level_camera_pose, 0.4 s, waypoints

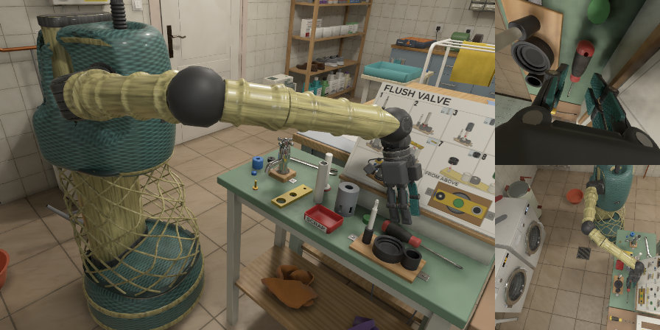R 424 505 687, 26 93 -27, 72 0 69, 42. Camera 587, 2 48 88, 100 -3 0
R606626422526593473572500569042

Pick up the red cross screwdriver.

R607627422527592472572500570042
